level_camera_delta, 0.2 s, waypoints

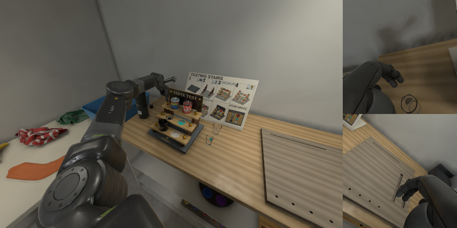R 485 277 -35, 4 100 8, 51 -9 85, 61, tips 14 9 124, 24 85 126, 6 85 125, -10 40 66, -21 39 60. L -38 424 781, 18 98 -1, -9 1 -100, 62, tips 15 -8 124, 24 -85 125, 6 -85 125, -10 -40 66, -21 -40 60. Base. Head 46 34. Camera 511, -2 59 81, 100 3 0

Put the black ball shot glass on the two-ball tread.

R500500500500500500501t500499500i500500500m500500500r500500500l500500499 L499518499500500500492t500495500i500505500m500505500r500500500l499500500 B500500500
